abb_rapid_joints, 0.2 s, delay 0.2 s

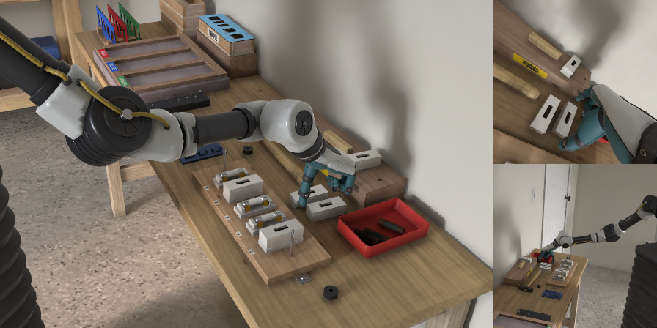R joints 14 40 55 22 -43 29, 433 -643 850, 0 0 -100, 74 -67 0, 61, tips 15 -5 124, 15 99 126, 6 44 74, -10 40 66, -22 39 60. Torso joints 462. Base. Camera -443 -849 1504, 77 33 -55, 41 -91 1
MoveAbsJ [14.3,40.4,55.3,22.3,-43.4,29.0], vmax, fine, tool0;
g_MoveTo 61.5;
Set_thumb [14.8,-5.1,124.1];
Set_index [15.1,98.9,125.6];
Set_middle [6.5,43.9,74.4];
Set_ring [-9.8,40.3,66.1];
Set_little [-21.5,39.3,60.0];
Set_torso [461.9];
Set_base [0.0,0.0,0.0];

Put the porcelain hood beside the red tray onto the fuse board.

MoveAbsJ [19.1,37.4,45.6,20.4,-38.1,26.3], vmax, fine, tool0;
Set_thumb [14.9,-4.8,124.7];
Set_index [15.3,98.4,125.5];
Set_middle [6.4,43.8,74.6];
Set_ring [-9.9,40.2,66.5];
Set_little [-21.3,39.3,60.1];
